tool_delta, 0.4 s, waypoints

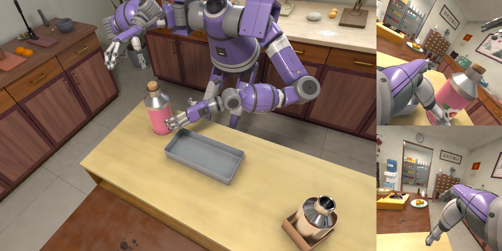R -244 416 671, -5 81 -59, -75 -42 -51, 96, tips 15 -12 123, 24 105 124, 6 106 125, -10 40 66. L -111 644 682, -81 34 47, 53 9 84, 96, tips 15 36 106, 21 -130 107, 4 -130 108, -13 -131 105. Base. Camera 786, -7 73 68, 100 10 0

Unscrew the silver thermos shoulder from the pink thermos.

R468513497502494511500t500500500i499500500r500500500 L499500500500500500500t500500500m500500500 B500500500
